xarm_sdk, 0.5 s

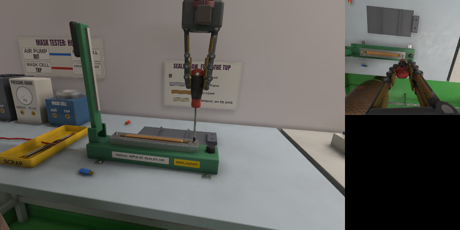R 448 -397 246, 1 0 -100, -9 -100 0, 31. Base. Camera -34 -313 296, 96 -4 -29, -4 -100 3
arm.set_servo_cartesian([448.3, -396.7, 245.8, -179.7, -0.6, -5.0])
arm.set_gripper_position(200)
base.move(0.0, 0.0, 0.0)

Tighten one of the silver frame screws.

arm.set_servo_cartesian([447.9, -397.5, 251.2, -180.2, -0.4, 1.9])
arm.set_gripper_position(0)
base.move(-0.1, 0.0, 0.0)
